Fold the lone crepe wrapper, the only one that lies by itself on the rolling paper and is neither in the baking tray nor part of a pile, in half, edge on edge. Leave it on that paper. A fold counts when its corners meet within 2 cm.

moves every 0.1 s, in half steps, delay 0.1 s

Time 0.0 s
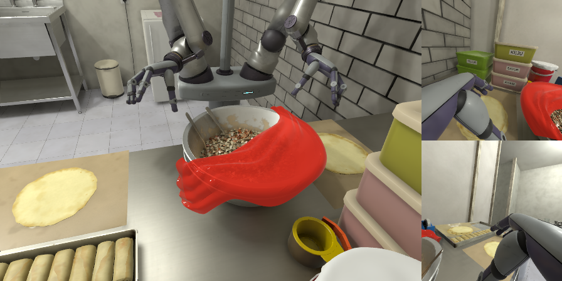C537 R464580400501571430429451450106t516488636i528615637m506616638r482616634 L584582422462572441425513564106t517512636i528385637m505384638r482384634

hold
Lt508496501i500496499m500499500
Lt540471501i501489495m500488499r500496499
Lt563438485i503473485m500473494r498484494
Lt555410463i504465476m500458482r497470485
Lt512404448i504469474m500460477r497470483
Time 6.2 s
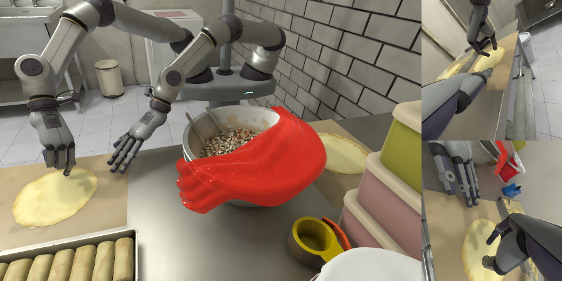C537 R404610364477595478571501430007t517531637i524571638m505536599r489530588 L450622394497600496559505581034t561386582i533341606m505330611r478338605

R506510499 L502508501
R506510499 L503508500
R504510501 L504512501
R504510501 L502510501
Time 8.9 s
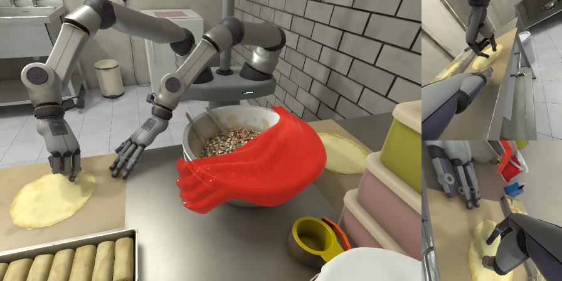C537 R406615363477595478571501430007t517531637i524571638m506536599r489530588 L450627393496600495559507580035t561386582i533341606m506328608r478338605

R500504500 Lm500506507
Lm500506507
Lm500506507
R498502506 Lm500506507
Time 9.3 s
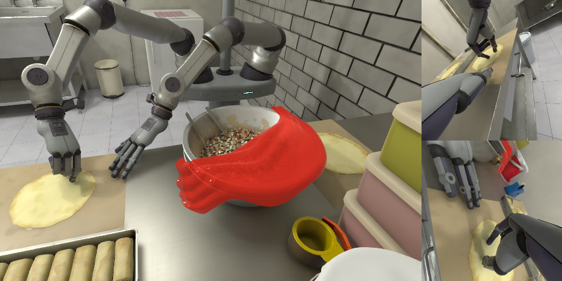C537 R406615363477595478571501430007t517531637i524571638m506536599r489530588 L450627393496600494559507580034t561386582i533341606m505329609r478338605

R496504512
R494502518
R495502524 Lm500507508
R494502525
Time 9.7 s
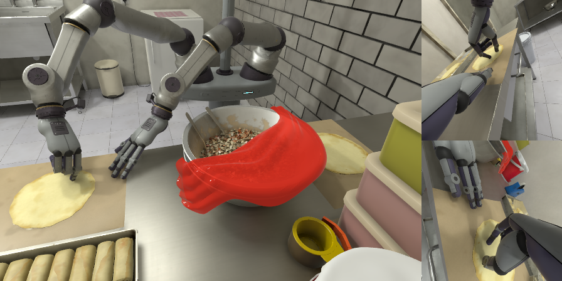C537 R405616367477595478571501430007t517531637i524571638m506536599r489530588 L450627393495600494559507580034t561386582i533341606m506329610r478338605

R494502525
R494502525
R495502526 Lm500507508
R495502526
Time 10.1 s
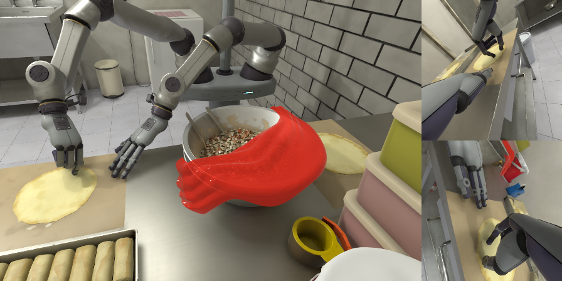C537 R404616372477595478571501430007t517531637i524571638m506536599r489530588 L450627393495600494559507580034t561386582i533341606m506329610r478338605

R494502525
R492502527
R492502527 Lm500507508
R495502526
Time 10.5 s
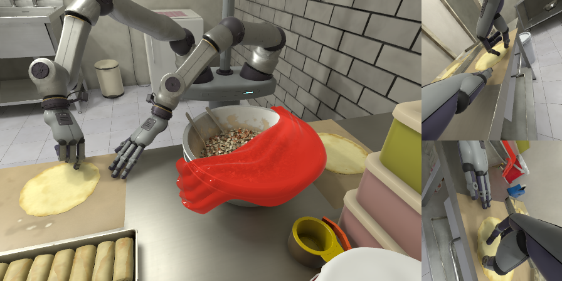C537 R402616378477595478571501429007t517531637i524571638m506536599r489530588 L450627393495600494559508580034t561386582i533341606m505330610r478338605

R494502525
R494502521 Lm500508508
R496502515
R500502507
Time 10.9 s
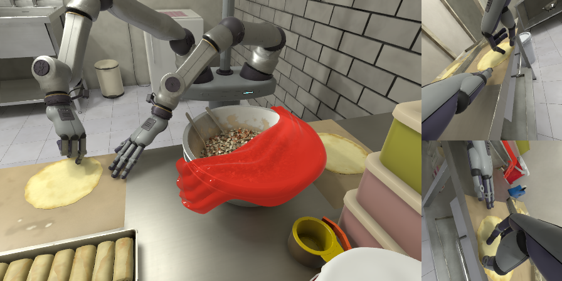C537 R401616383477595478571501429007t517531637i524571638m505536599r489530588 L450627393495600494559508580034t561386582i533341606m505330611r478338605

Lm500507508
hold
hold
R500496500
